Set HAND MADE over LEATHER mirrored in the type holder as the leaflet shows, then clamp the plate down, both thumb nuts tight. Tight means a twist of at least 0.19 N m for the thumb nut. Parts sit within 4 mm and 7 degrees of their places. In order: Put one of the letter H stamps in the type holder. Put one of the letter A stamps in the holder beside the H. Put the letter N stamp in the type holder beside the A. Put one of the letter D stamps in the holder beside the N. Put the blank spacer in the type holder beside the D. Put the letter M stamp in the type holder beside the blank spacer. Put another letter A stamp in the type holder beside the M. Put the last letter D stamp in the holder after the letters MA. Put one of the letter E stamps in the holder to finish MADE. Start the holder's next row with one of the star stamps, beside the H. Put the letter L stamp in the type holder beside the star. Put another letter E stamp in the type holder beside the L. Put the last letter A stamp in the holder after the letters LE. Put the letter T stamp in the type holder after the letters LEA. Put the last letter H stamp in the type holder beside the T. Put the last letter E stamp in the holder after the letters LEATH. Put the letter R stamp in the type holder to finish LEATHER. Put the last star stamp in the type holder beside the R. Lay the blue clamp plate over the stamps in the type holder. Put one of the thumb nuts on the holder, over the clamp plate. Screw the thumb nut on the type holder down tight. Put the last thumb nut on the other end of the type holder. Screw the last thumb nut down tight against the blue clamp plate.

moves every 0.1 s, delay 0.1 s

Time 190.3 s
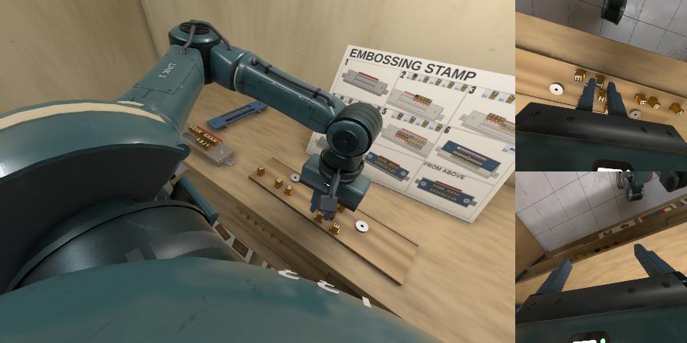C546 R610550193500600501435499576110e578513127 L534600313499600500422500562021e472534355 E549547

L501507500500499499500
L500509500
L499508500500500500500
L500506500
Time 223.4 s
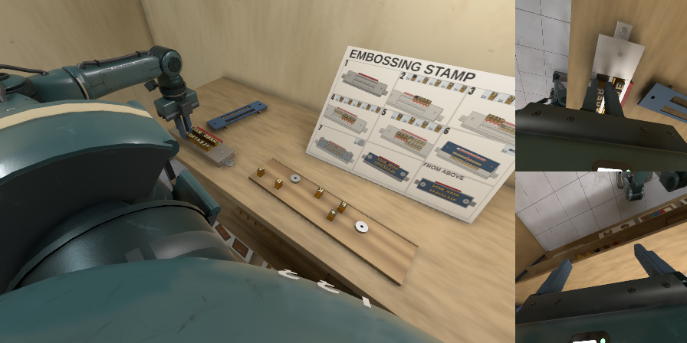C546 R610550193500600501434499576110e578514127 L443604388500600500564501577013e405543324 E549547

hold
hold
hold
L500493500
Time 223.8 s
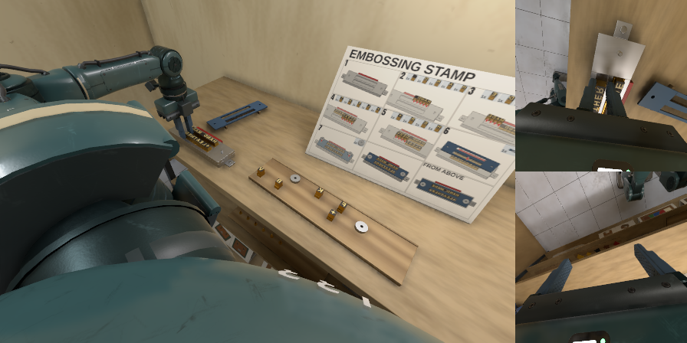C546 R610550193500600501434499576110e578514127 L444604388500600500564501577019e405543324 E549547

L500486499
L503484497
L509486494
L518491487e501503501
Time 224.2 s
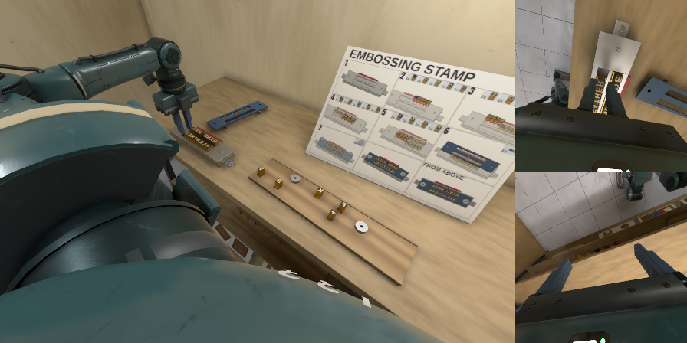C546 R610550193500600501434499576110e578514127 L445598387500600500564501577019e404543324 E549547

L527496481e501503501
L537499473e502502502
L546500467
L551500463
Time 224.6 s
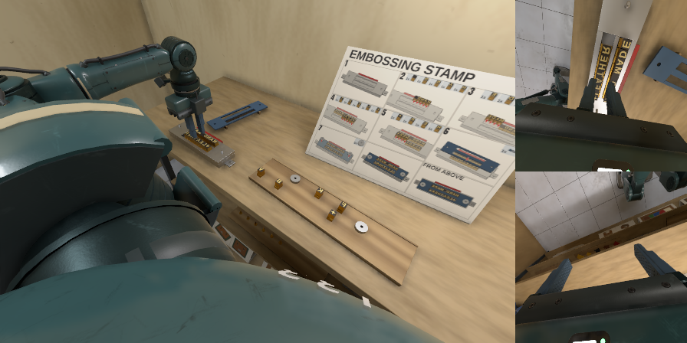C546 R610550193500600501435499576110e578514127 L458597378499600500564501577019e405544324 E549547

L553501461
L554500461
L554500461
L554500460
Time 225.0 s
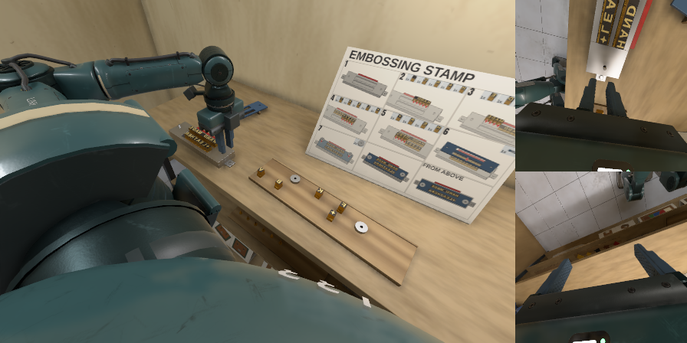C547 R612551189500600501435499576110e580514124 L483597358499600500564501577019e413541328 E549547

L554500460500499499500
L555500461
L554500461
L554500461e561487526
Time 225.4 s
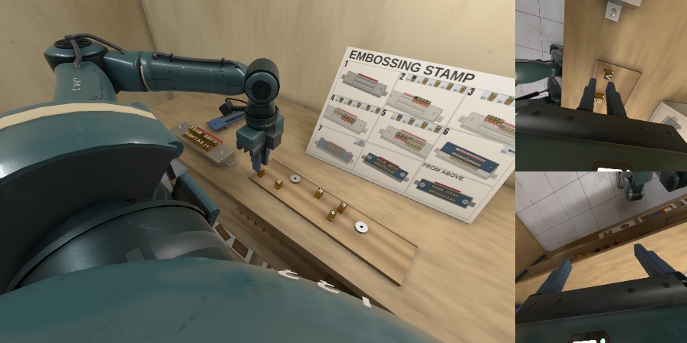C547 R612551189500600501435499576110e580514124 L507597341499600500564500577019e429537341 E549547

Re500501500 L554500461
L553500463e566490516
L550502464e566497509
L543505469e558500503
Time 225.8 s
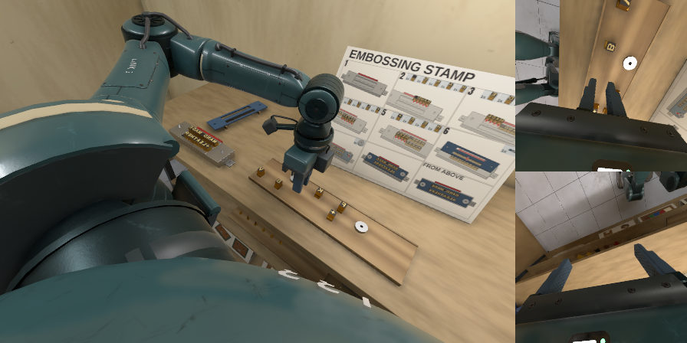C546 R610550193500600501435499576110e578514127 L527597327499600500564500577019e454531354 E549547

L535507475e544499500
L524508483e531500498
L515506490
L507504496
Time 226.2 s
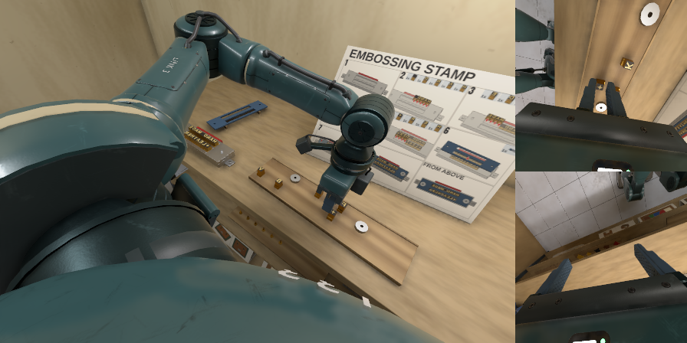C546 R610550193500600501435499576110e578514127 L540599317499600500564500577019e475531355 E549547

hold
hold
hold
L500503500
L499507500
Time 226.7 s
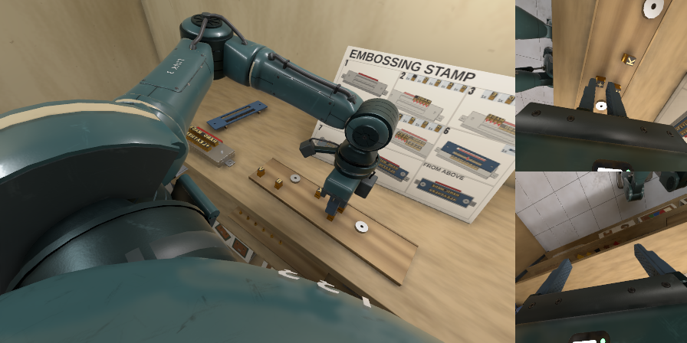C546 R610550193500600501434499576110e578514127 L541600317500600500564500577019e478531354 E549547

L499509500
L500509500
L501508500
L500506500
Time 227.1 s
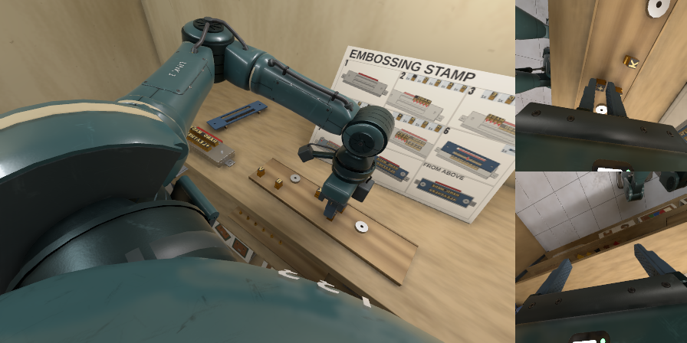C546 R610550193500600501434499576110e578514127 L541604317500600500564500577019e478533354 E549547

L500503500
L500501500
L500500500500500499481
hold
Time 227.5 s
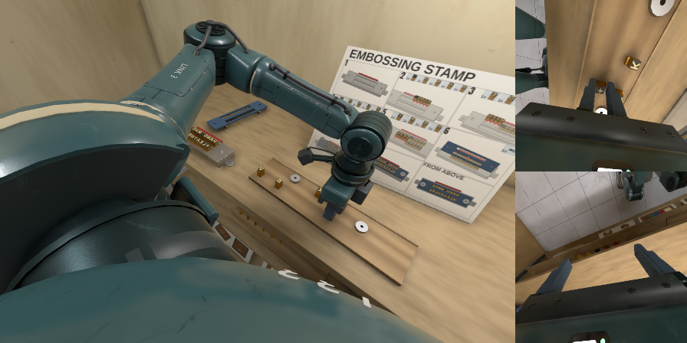C546 R610550193500600501434499576110e578514127 L541605317500600500564500577019e478534354 E549547

hold
L500500500
hold
hold
L500495500
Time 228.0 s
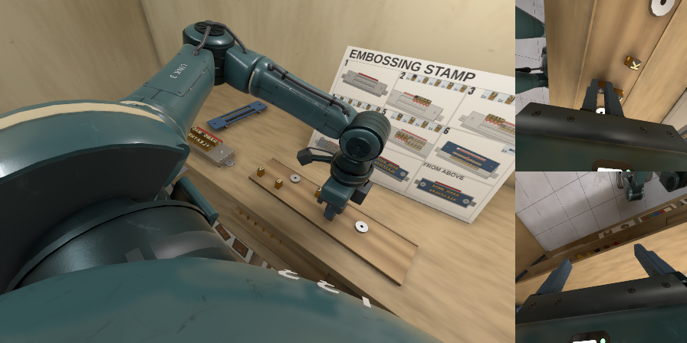C546 R610550193500600501434499576110e578514127 L541605317501600500564500577013e478534354 E549547

L500489500
L500481500
L499477500
L495478503
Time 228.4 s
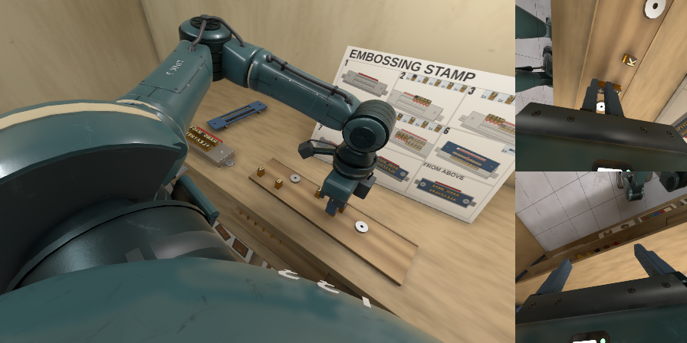C546 R610550193500600501434499576110e578514127 L541599317501600500564500577013e477532354 E549547

L490482508
L480489515
L469495523
L458499531e445502497
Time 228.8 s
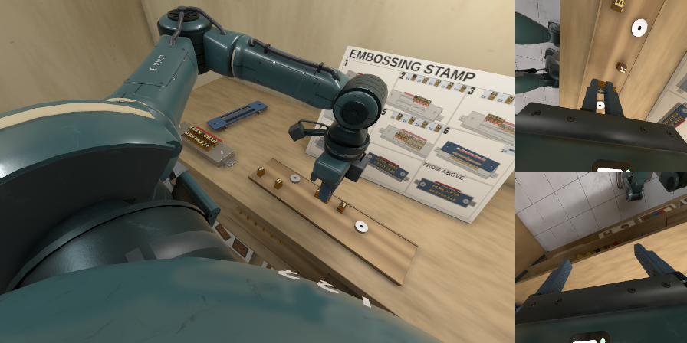C546 R610550193500600501434499576110e577514127 L535593321501600500564500577013e469530355 E549547

L451500536500500501500
L448500538
L447500539
L446500539
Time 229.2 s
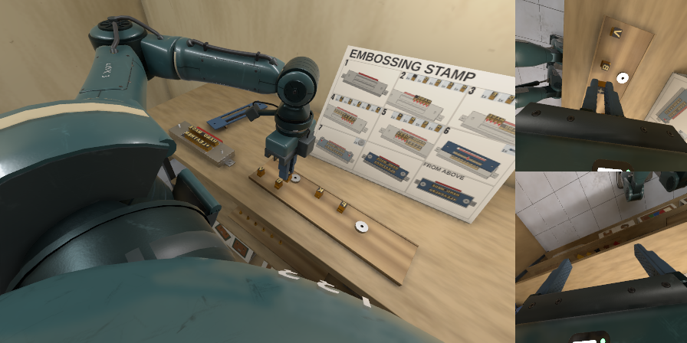C546 R610550193500600501435499576110e578514127 L514593337501600499564500577013e443532351 E549547

L446500539
L446501540500500501500
L446501540
L446500540
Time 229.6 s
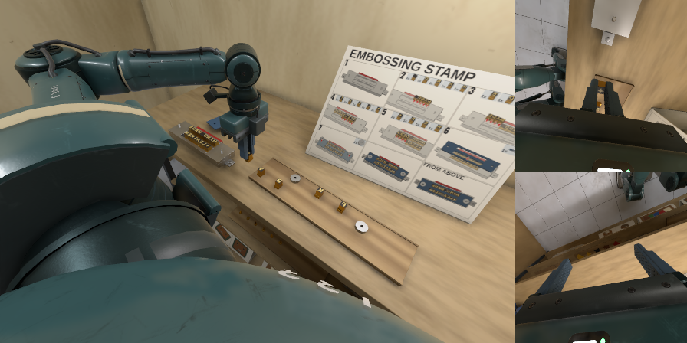C546 R610550193500600501435499576110e578514127 L490593354500600499564500577013e419538339 E549547

L446500540e475510474
L446500540e480510478
L447500540500501501500e487508484
L447501540
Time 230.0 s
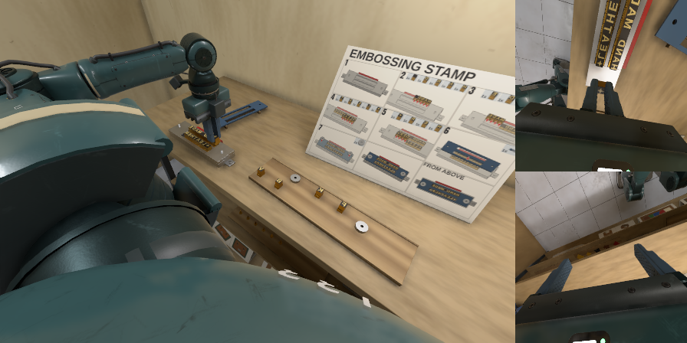C546 R610550193500600501434499576110e578514127 L467593371500600499564501577013e407542328 E549547

L449502538
L455506533
L464508528
L476508520
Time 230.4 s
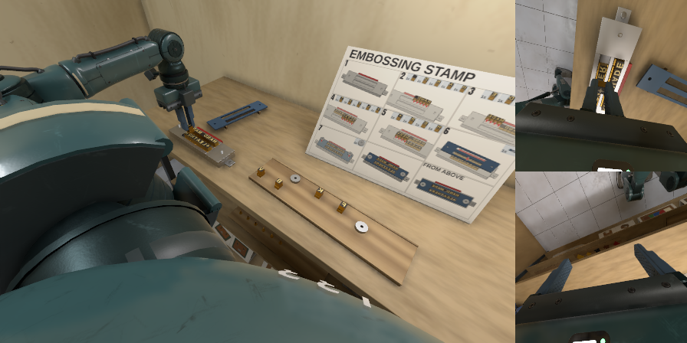C546 R610550193500600501434499576110e578514127 L446595386500600498564501577013e404544324 E549547

L486506512
L494503506
hold
hold
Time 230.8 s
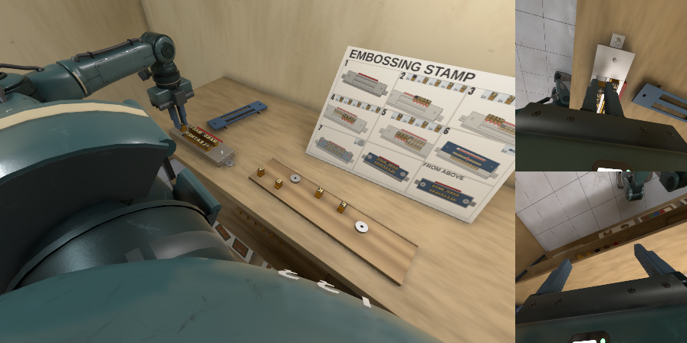C546 R610550193500600501434499576110e578514127 L440597391500600499564501576013e405543325 E549547

hold
L500501500
L500504500
L500505499
L501505499
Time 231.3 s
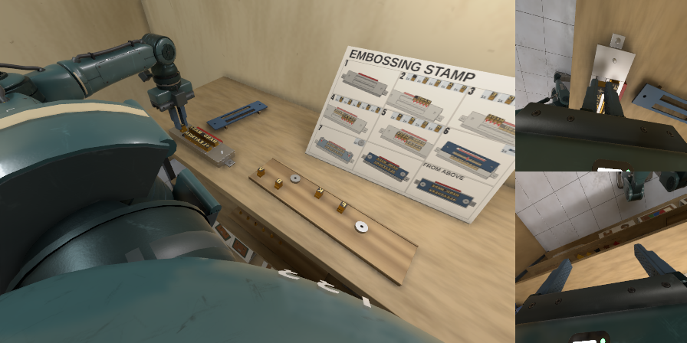C546 R610550193500600501434499576110e578514127 L441598391500600499564501576013e405543325 E549547

L500506500
L500506500
L500505500e500505499
L500505500e499504498
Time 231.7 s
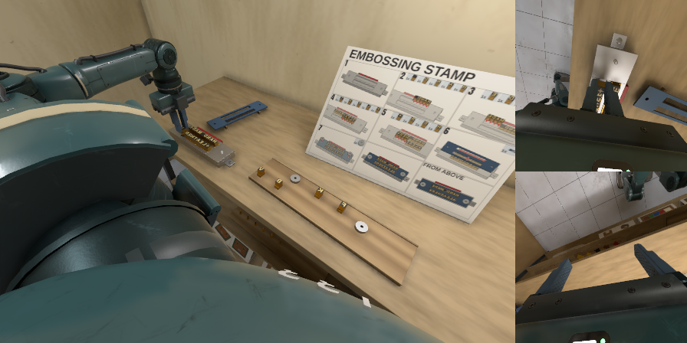C546 R610550193500600501434499576110e578514127 L441601391500600499564501576013e405543325 E549547

L500506500
L500505500
L500504500
L500503500
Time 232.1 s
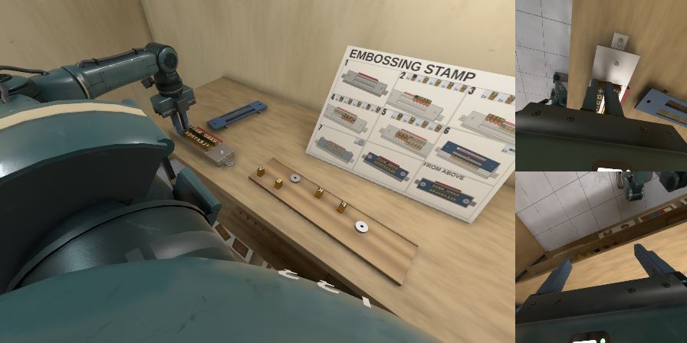C546 R610550193500600501435499576110e578514127 L441603391500600499564501577013e405544325 E549547

L500502500
hold
hold
L500501500500500500510
L500501500500500500506
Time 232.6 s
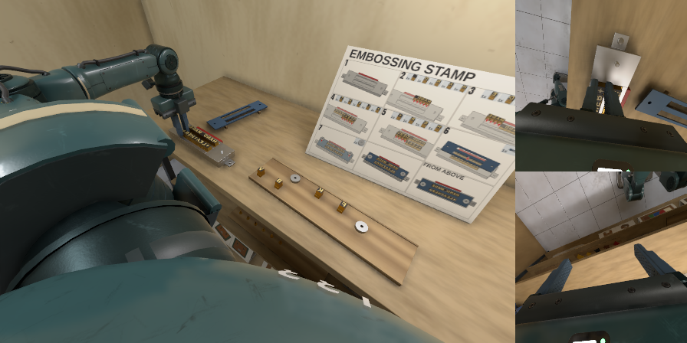C546 R610550193500600501434499576110e578514127 L441603391500600499564501577013e405543325 E549547

hold
hold
L500496500
L500489500
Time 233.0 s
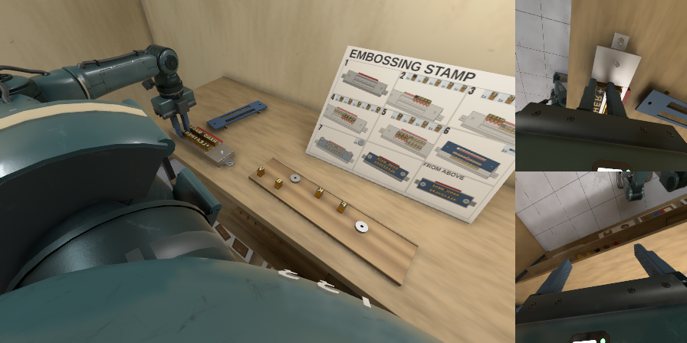C546 R610550193500600501434499576110e578514127 L441604391500600499564501577019e405543325 E549547

L502484501500499500500
L505484504500496500500
L510487508500490500540
L518492514500483500540
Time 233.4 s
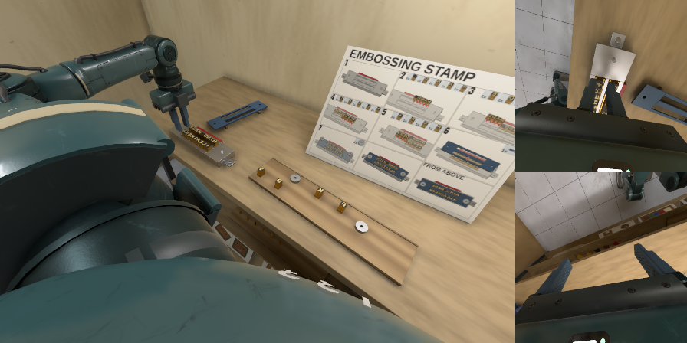C546 R610550193500600501434499576110e578514127 L442598391500600499562501578019e406543326 E549547

L526497520500476500540
L533500527500469500540
L539500531501463500533
L542500533501460501500
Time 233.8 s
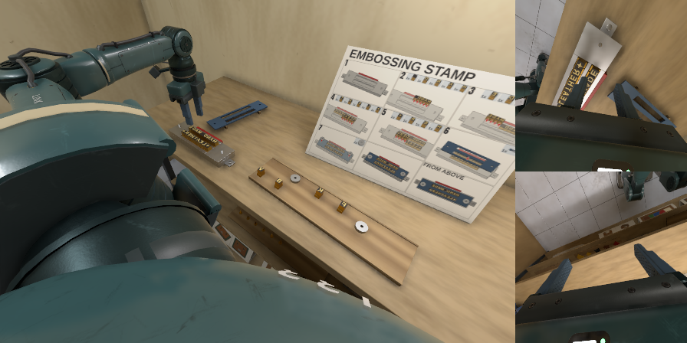C546 R610550193500600501434499576110e578514127 L452596400500600499532501595051e414540335 E549547

L542499534501460501500
L542499533501460500500e552491528
L538500530501463500500e552492523
L532500526501469500500
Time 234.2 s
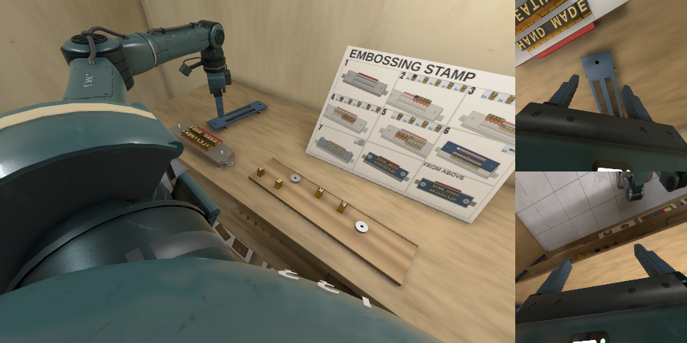C546 R610550193500600501434499576110e578514127 L471596414500600499472501596075e435536349 E549547

L524500520501477500500
L516500513501485500500
L509500507501492500500
L503500503501497500500
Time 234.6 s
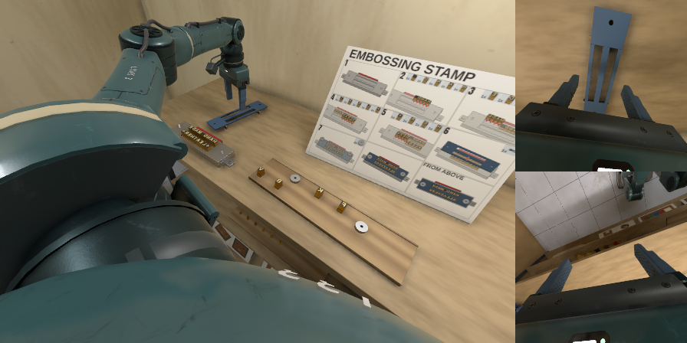C546 R610550193500600501434499576110e578514127 L482596423500600499440500580075e452535354 E549547

hold
L499500500500500500500
hold
hold
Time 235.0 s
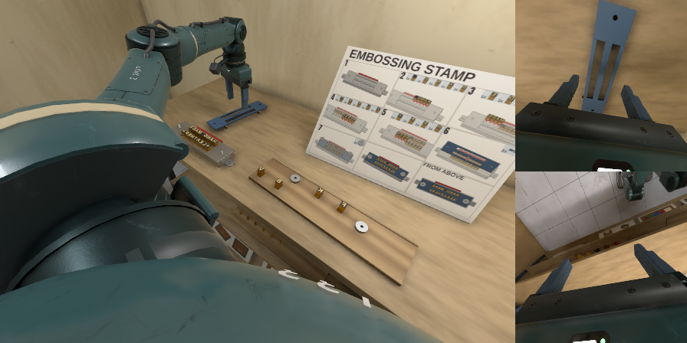C546 R610550193500600501434499576110e578514127 L482596424500600500437500578075e454535354 E549547

L500505500500500500493
L500510501
L500514501
L501516500
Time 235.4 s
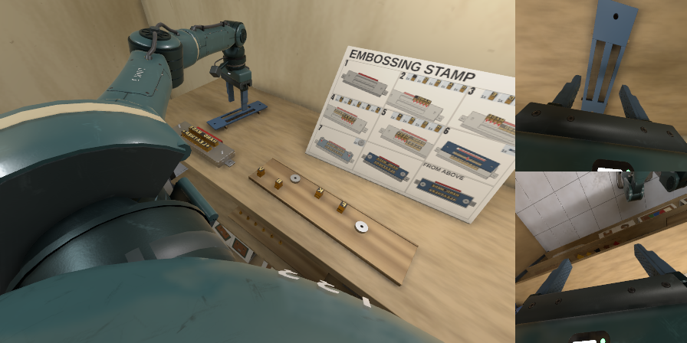C546 R610550193500600501434499576110e578514127 L483599424500600500437500578068e454536354 E549547

L501515500
L501512500
L500510500
L500509500
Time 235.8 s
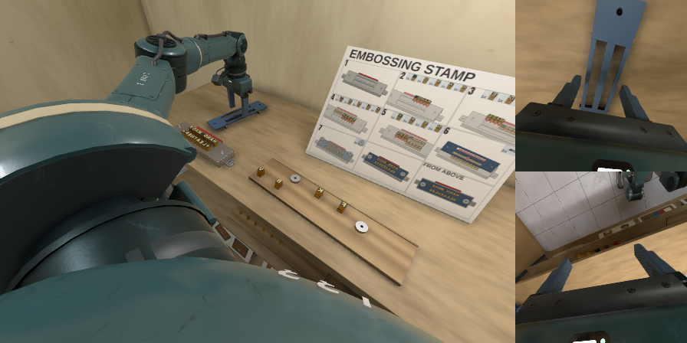C546 R610550193500600501434499576110e578514127 L483605424500600500437500578068e455539355 E549547

L500507500
L500504500
L500502500
hold
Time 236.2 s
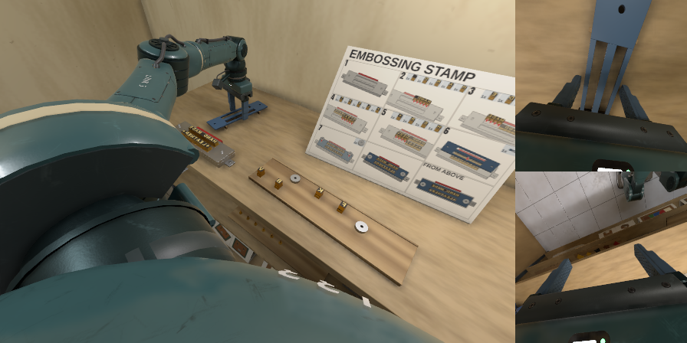C546 R610550193500600501434499576110e578514127 L483608424500600500437500578068e456540355 E549547

hold
L499500500500499500460
L499500500500499500460
L500500500500500500460
L500500500500500500460
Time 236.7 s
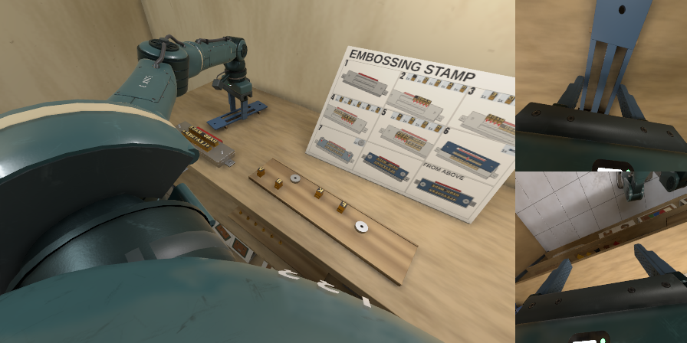C546 R610550193500600501434499576110e578514127 L483608424500600500436500577059e456540355 E549547

L500500500500500500490
L500500500500500500490
L500500500500500500490
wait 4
L500495500
L500488500
L500481500
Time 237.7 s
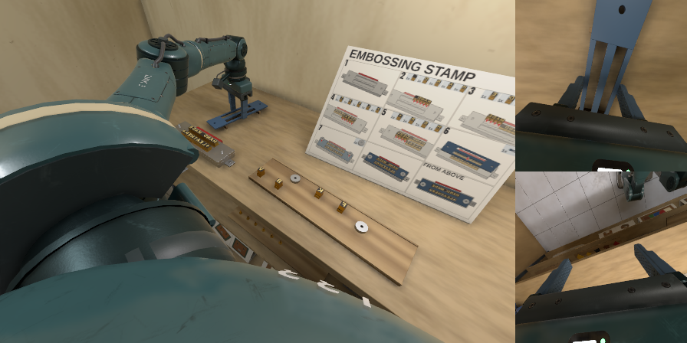C546 R610550193500600501434499576110e578514127 L483606424500600500437500577059e455540354 E549547

L500476499500501499500
L499477497499503500500
L496481494500506500500e489488499
L492489488500511500500
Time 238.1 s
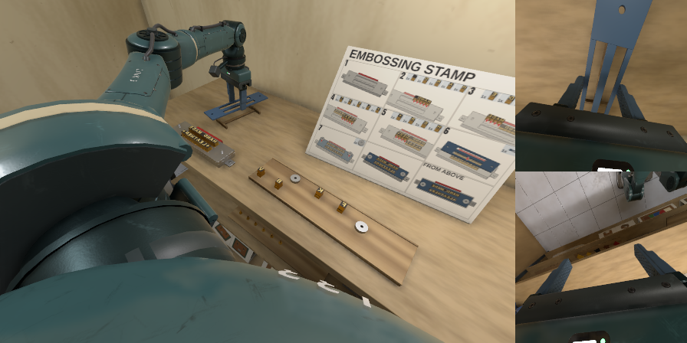C546 R610550193500600501435499576110e578514127 L482597423500600500439500579059e453537354 E549547

L487495482500517500500
L483499476499524500500
L480500471499529500500
L478499467499532500500
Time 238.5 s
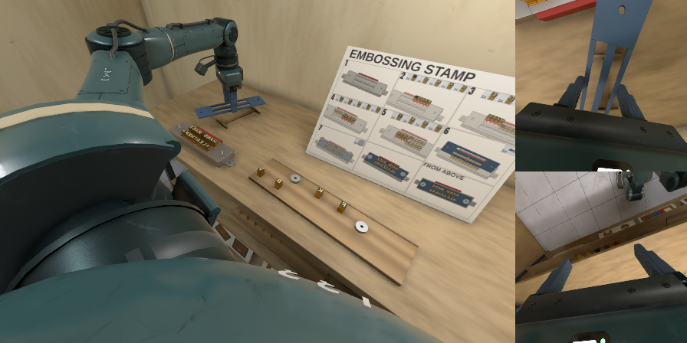C546 R610550193500600501435499576110e578514127 L476595414500600500465500594059e440534351 E549547

L476499465499534500500
L476500465499535499500
L476501464499534500500
L477501466499533500500
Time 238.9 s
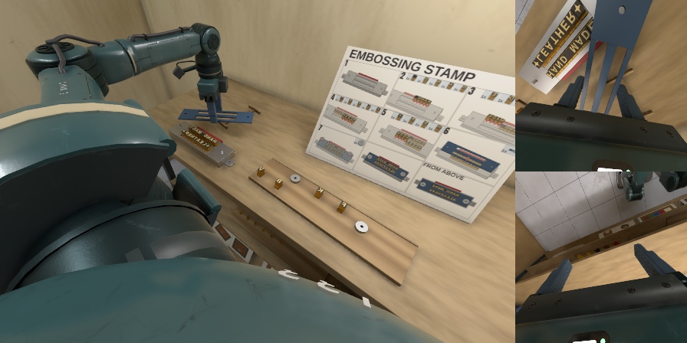C546 R610550193500600501434499576110e578514127 L466595399500600500516500599059e422538341 E549547

L478501469499531500500
L481505474499526500500e479510478
L486508479499520500500e484510482
L491508486500513500500
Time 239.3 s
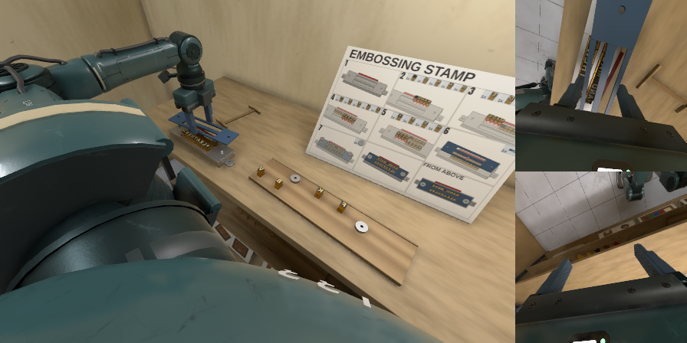C546 R610550193500600501434499576110e578514127 L457597387500600499556501583059e409542330 E549547

L494506492500508500500
L497504496
hold
L500500500500500500500
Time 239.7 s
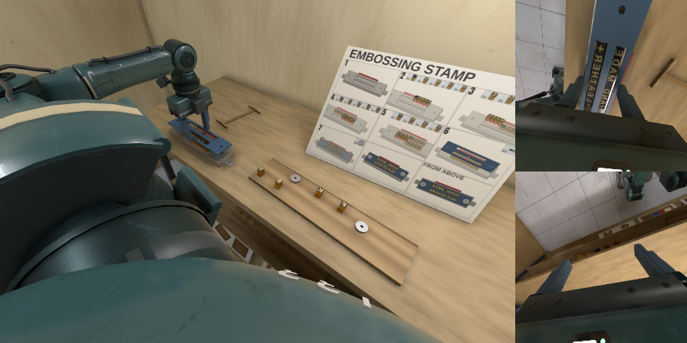C546 R610550193500600501434499576110e578514127 L455599383500600499564501576059e406543326 E549547

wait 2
L500500500
L500501501
L500503501
L500503500
L500503499
